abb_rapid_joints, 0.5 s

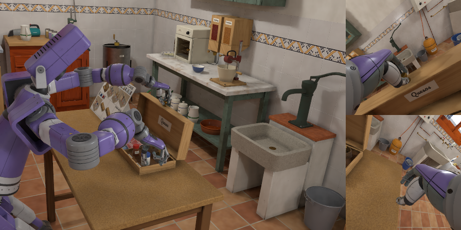R joints 149 84 -118 128 62 -73 64, 459 -339 187, 0 0 -100, 96 -28 0, 44, tips 15 17 124, 24 76 126, 7 76 125, -10 40 66. L joints 122 24 -86 62 54 -57 48, 762 123 261, 28 0 -96, -96 -1 -28, 14, tips 16 -31 124, 21 -60 126, 4 -60 126, -12 -53 121. Torso joints 414. Base. Camera -151 -1452 877, 49 80 -35, 86 -50 8
T_ROB_R: MoveAbsJ [149.4,84.2,-118.1,128.2,61.9,-72.8,64.1], vmax, fine, tool0;
T_ROB_R: g_MoveTo 43.9;
T_ROB_R: Set_thumb [14.8,17.2,124.5];
T_ROB_R: Set_index [23.7,76.1,125.7];
T_ROB_R: Set_middle [6.8,76.2,125.3];
T_ROB_R: Set_ring [-9.9,40.3,66.2];
T_ROB_L: MoveAbsJ [122.0,23.8,-85.7,62.0,54.0,-57.0,47.8], vmax, fine, tool0;
T_ROB_L: g_MoveTo 13.9;
T_ROB_L: Set_thumb [15.7,-30.7,123.9];
T_ROB_L: Set_index [21.1,-59.5,125.9];
T_ROB_L: Set_middle [3.6,-59.7,125.8];
T_ROB_L: Set_ring [-12.2,-53.3,121.3];
Set_torso [413.8];
Set_base [0.0,0.0,0.0];

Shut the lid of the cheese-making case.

T_ROB_R: MoveAbsJ [149.7,84.3,-117.8,128.3,62.0,-73.1,64.1], vmax, fine, tool0;
T_ROB_R: g_MoveTo 44.1;
T_ROB_R: Set_thumb [15.2,17.0,124.5];
T_ROB_R: Set_index [23.4,76.5,125.8];
T_ROB_R: Set_middle [6.8,76.1,125.3];
T_ROB_R: Set_ring [-9.9,40.3,66.3];
T_ROB_L: MoveAbsJ [122.2,33.9,-85.8,85.0,45.3,-63.1,61.1], vmax, fine, tool0;
T_ROB_L: g_MoveTo 0.0;
T_ROB_L: Set_thumb [15.7,-41.3,120.9];
T_ROB_L: Set_index [20.7,-51.4,122.9];
T_ROB_L: Set_middle [4.0,-55.7,123.8];
T_ROB_L: Set_ring [-12.2,-53.2,121.3];
Set_torso [412.6];
